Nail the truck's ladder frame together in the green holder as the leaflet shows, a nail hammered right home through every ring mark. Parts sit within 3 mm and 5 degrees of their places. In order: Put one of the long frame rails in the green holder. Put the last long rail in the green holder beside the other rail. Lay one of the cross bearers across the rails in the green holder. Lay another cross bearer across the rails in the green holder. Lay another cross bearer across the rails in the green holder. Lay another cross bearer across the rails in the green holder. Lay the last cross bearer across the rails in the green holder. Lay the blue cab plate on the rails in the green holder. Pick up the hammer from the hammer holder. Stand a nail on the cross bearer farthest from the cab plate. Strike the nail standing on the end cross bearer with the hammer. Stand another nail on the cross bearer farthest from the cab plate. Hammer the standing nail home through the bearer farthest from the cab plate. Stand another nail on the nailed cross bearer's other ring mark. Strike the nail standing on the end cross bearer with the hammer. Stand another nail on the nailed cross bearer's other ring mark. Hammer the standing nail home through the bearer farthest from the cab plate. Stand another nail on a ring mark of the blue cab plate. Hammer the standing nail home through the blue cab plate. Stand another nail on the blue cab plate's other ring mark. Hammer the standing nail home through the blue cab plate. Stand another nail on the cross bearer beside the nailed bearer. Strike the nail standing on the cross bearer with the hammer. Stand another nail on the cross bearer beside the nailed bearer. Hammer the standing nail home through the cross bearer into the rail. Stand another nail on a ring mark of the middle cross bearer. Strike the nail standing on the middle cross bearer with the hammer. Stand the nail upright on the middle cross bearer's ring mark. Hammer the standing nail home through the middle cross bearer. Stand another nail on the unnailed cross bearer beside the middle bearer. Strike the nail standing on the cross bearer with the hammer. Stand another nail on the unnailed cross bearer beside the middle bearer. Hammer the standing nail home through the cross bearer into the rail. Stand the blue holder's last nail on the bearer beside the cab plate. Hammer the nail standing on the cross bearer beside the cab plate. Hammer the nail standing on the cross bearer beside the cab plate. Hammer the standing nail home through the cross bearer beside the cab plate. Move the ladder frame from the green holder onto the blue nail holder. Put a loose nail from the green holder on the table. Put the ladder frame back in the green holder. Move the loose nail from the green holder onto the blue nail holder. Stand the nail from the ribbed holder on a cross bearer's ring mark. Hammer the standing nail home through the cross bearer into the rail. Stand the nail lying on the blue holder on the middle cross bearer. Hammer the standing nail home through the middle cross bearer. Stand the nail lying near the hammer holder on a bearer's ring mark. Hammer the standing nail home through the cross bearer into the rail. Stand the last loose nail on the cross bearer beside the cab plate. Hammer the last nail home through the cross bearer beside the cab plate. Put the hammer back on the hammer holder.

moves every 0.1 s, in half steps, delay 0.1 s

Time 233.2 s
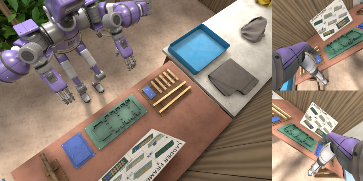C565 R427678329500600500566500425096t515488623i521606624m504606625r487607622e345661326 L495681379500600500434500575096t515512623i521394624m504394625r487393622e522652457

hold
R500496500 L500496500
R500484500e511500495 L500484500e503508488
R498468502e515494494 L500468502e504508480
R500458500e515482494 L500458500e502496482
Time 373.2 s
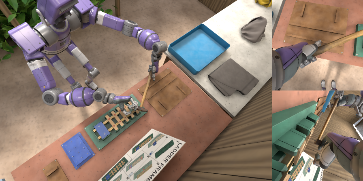C565 R513719316559515421581494559007t518531607i518564608m506544574r490540566e392725340 L532730392430571490429433520000t564404579i522462563m505458553r488460552e503697459

hold
hold
Ri501497499
hold
hold
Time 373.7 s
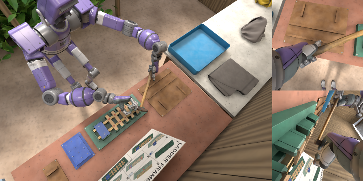C565 R513719317559515421580494559007t518531607i518563609m506544574r490540566e392725340 L532730392430571490429433520000t564404579i522462563m505458553r488460552e503697459

R498518496i501497499
R498522496
R498524496
R498526496i501497498
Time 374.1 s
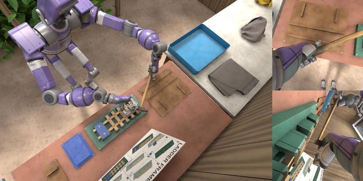C565 R512719317559514421580494559007t518531607i518563608m506544574r490540566e392725340 L532730392431571490429433520000t564404579i522462563m505458553r488460552e503697459

R499528494
hold
hold
R500530496
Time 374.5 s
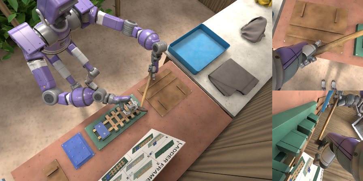C565 R512720316560514421580493559007t518531607i518564608m506544574r490540566e392725340 L532730392431571490428433520000t564404579i522462563m505458553r488460552e503697459

R500532496i501496499
R499534494
R499538494i501495499 Lr500499498
R499540494i501495498
R499542494
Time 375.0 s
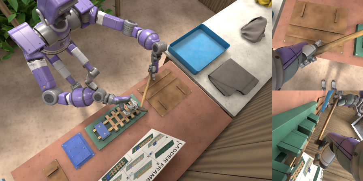C565 R512720316560514421580492559008t518531607i517564608m506544574r490540566e392726341 L532730392431571490428433520000t564404579i522462563m505458553r488460551e503697459

Ri501494498
R499540494 Lr500499498
R499542492
hold
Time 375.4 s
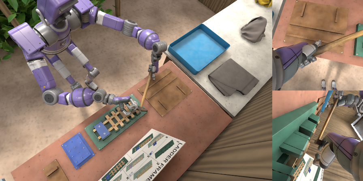C565 R512721316560514421580491559007t518531607i518564608m506544574r490540566e392726341 L532730392431571491428433520000t564404579i522462563m505458553r488460551e503697459

R499544492
Ri502494498 Lr500499498
R499548492
Ri502493498
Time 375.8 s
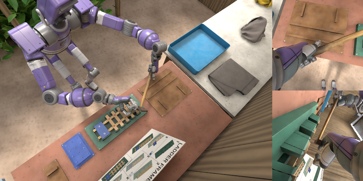C565 R512721316560514421580491560008t518531607i517564608m506544574r490540566e392727341 L532730392431571491428433520000t564404579i522462563m505458553r488460551e503697459

R499550492i502493497
R499552490 Li500500496
R499554490 L504502496498500500500
Ri502492497
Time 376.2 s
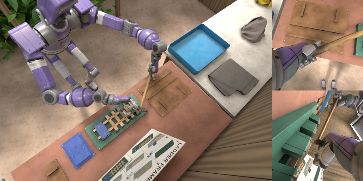C565 R512721316561514422580490560007t518531607i518564608m506544574r490540566e392727341 L532730392431571491428433520000t564404579i522462563m505458553r488460551e503697459

R499556490
hold
hold
Lr500499498
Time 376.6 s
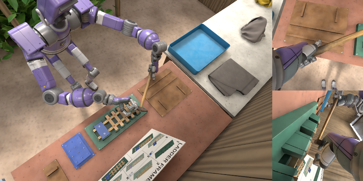C565 R513721316561514422580490560007t518531607i518564608m506544574r490540566e392727341 L532730392431572491428433520000t564404579i522462563m505458552r488460551e503697458

hold
Ri502491497
hold
hold
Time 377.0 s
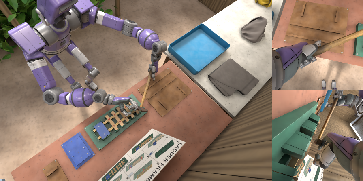C565 R513721316561514422580490560007t518531607i518564608m506544574r490540566e392727341 L532730392431572491428433520000t564404579i522462563m505458552r488460551e503697458

R497558490
R497560490
R497562490
Ri502490497
hold
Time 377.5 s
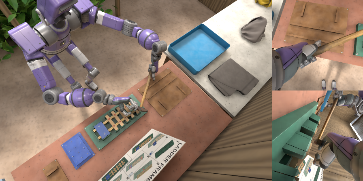C565 R512721316561513422579489560007t518531607i517564608m506544574r490540566e392727341 L532730392431572491428433520000t564404579i522462563m506458552r488460551e503697458

Ri502490496
hold
hold
R518426504
R532312516i503489496
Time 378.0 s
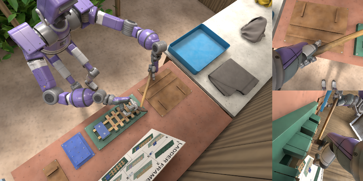C565 R513717316559517421581492559005t518531607i519558606m506544574r490540566e394723339 L532730392431572491428433520000t564404579i522462563m505458552r488460551e503697459

R526318519i501499499
R502430516496498504500t500502500i500500503
R489506511501492506500t500505500i499499503
R480528514505486511500
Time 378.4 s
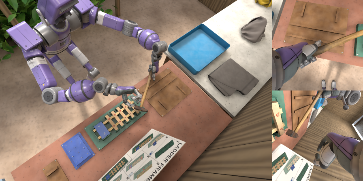C565 R516695320560517422580496560001t518533607i519555607m506544574r490540566e399709334 L532730392431571491428433520000t564404579i522462563m505458552r488460551e503697459

R469540525508480515500t500505500i500496501
R463550530512476517500t500504500i500497500
R460556532516474520500t500504500
R462554532516474520500t500504500
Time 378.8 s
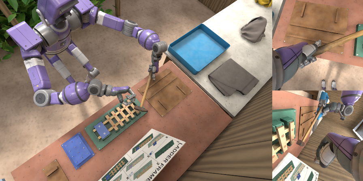C565 R509705326569530434569500572000t518538607i519552608m506544574r490540566e389707329 L532730392431571491428433520000t564404579i522462563m505458552r488460551e503697459

R463552530514474518500t500505500
R467546529512476515500t500502498i501497498m500500499
R473540523511480513500t500502498m500500497r500500498
R482526516509486511500r500500497e485482490
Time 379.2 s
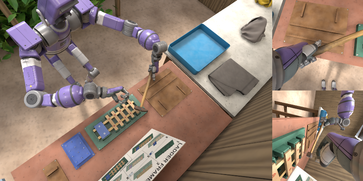C565 R502716333575544450556500583000t518540607i520551608m506544573r490540566e382703326 L532730392431571491428433520000t564404579i522462563m505458552r488460551e503697459

R491514507m500500497r500500497
R498504502m500500497r500500497
Rm500500497r500501498
Rr500501498
L500498500
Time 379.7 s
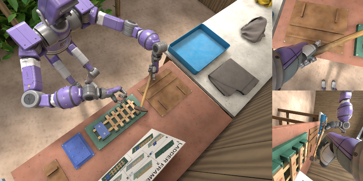C565 R501718334575547453553500585000t517540606i520551608m506544569r490541561e381702325 L532730392431571491428433520000t564404579i522462563m505458552r488460551e503697459

L500480500
Ri500498499 L500462500
L500448498498500500500
Rt500501499 L500444498496500500500
